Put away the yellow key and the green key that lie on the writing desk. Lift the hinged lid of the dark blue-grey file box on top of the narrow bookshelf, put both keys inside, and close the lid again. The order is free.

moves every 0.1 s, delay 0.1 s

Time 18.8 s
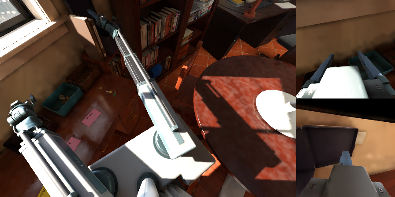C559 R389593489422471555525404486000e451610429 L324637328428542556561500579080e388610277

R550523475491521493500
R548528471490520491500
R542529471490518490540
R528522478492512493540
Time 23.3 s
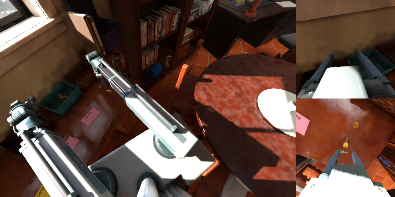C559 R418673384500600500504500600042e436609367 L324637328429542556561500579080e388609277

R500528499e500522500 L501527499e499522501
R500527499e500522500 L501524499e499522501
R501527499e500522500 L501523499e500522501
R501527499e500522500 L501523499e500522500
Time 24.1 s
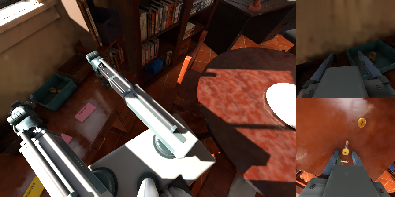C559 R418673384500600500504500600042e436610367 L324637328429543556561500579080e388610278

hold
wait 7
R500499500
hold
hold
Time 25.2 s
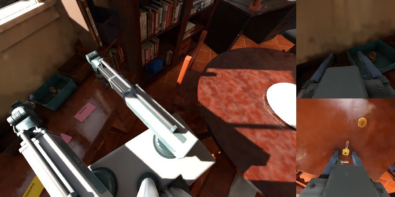C559 R418673384500600500504500600042e436610367 L324637328428542556561500579080e388610277

hold
hold
L501499499
R501500500
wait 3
L501500499
R501501500
hold
hold
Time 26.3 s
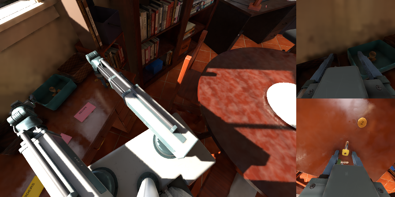C559 R418673385500600500504500600042e436610367 L324637328428542556561500579080e388610277

hold
hold
L501499500
R500500499
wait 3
L500499499
L500500499
R501500499
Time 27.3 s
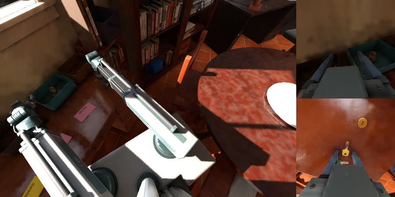C559 R418673384500600500504500600042e436610367 L324637328428542556561500579080e388610277

hold
hold
R501500500500500500493
hold
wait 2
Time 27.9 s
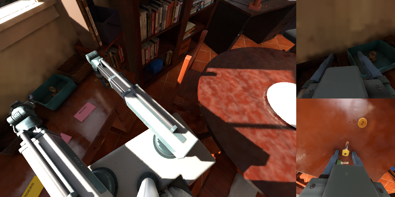C559 R418673385500600500504500600042e435610368 L324637328428542556561500579080e388610278

R501500500500500500493
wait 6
R500500501500500500493
hold
hold
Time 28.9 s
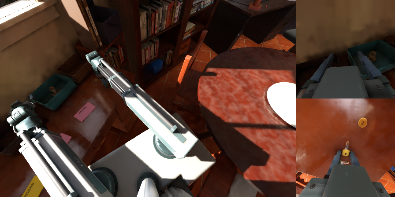C559 R418673385500600500504500600029e435610368 L324637328428542556561500579080e388610278

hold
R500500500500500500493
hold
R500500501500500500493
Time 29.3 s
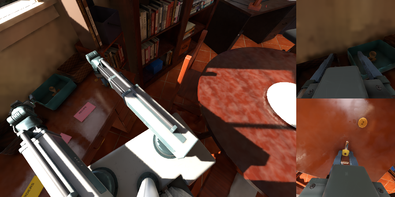C559 R418673385500600500504500600023e435610367 L324637328428542556561500579080e388610278

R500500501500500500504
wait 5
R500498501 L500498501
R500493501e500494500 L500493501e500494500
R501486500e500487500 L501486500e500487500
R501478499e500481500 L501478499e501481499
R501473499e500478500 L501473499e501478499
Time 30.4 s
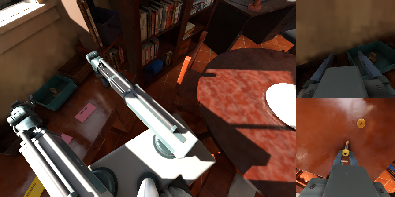C559 R418673385500600500504500600023e436611367 L324637328428542556561500579080e388611277

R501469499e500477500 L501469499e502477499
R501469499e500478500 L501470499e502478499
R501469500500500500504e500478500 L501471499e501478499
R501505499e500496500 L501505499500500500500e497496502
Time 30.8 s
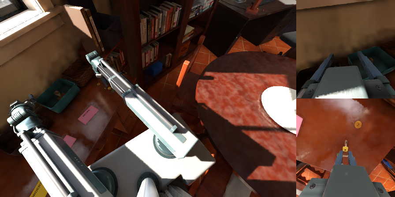C559 R418673385500600500504500600016e436611367 L324636328428540556561500579080e389611277

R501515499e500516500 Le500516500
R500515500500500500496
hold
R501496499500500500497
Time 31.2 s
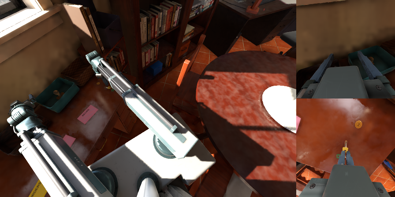C559 R418673385500600500504500600004e436610367 L324636328428541556561500579080e389610277

R501498499500500500538
hold
hold
hold
hold
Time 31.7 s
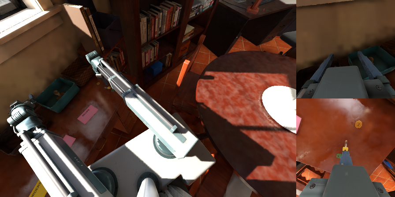C559 R418673385500600499504501600002e436610367 L324636328428541556561500579080e389610277

hold
hold
hold
hold
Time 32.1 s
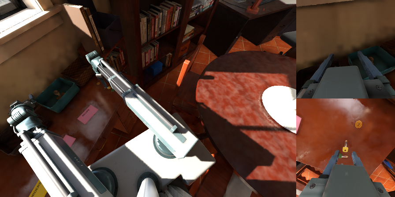C559 R418673384500600499504501600042e436610367 L324636328428541556561500579080e389610277

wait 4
R501501499 L501501500
R501508499e501509500 L501507500e500509500
R501516500e501517500 L501516499e500517500
R500521500e500522500 L501521499e500522500
R500520500e500521500 L501520499e500521500
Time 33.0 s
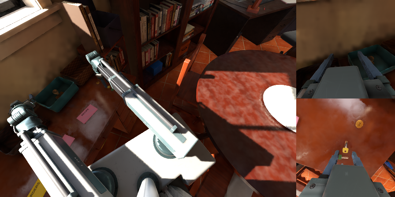C559 R418673385500600499504501600042e436610367 L324636328428541556561500579080e389610277

R501514499e501515499 L501514500e500515500
hold
hold
hold
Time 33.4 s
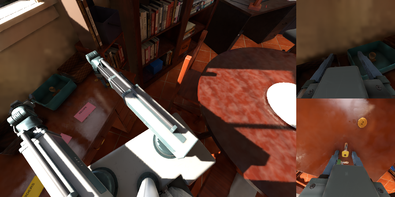C559 R418673384500600499504501600042e436610367 L324636328428541556561500579080e389610277

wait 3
L500499499
R500501500 L500500499
L501501499
hold
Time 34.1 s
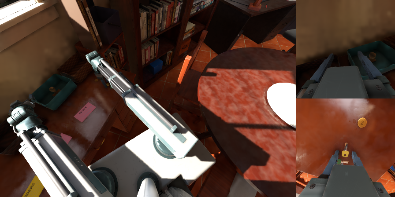C559 R418673385500600499504501600042e436610367 L324636328428541556561500579080e388610277

R501499499
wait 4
R501500499
hold
hold
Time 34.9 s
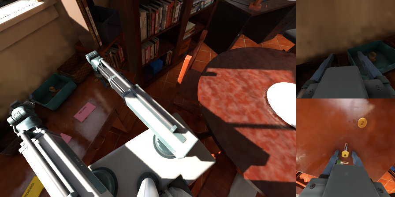C559 R418673385500600500504500600042e435610367 L324636328428540556561500579080e388610277

L500500500
hold
hold
hold
R501499499
L500499501
hold
hold
R501499499500500500493
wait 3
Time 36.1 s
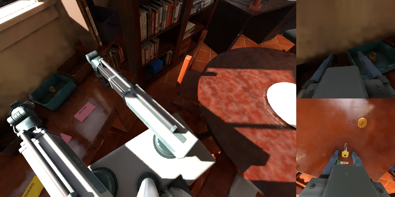C559 R418673385500600500504500600042e436610367 L324636328428541556561500579080e388610277

hold
hold
R501499499500500500493
hold
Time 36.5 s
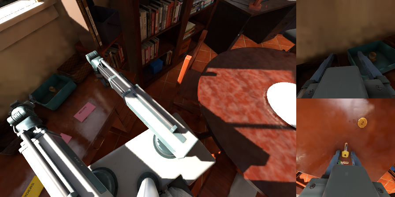C559 R418673385500600500504500600030e436610367 L324636328428541556561500579080e388610277

R500499500500500500493
hold
R500499500500500500493
hold
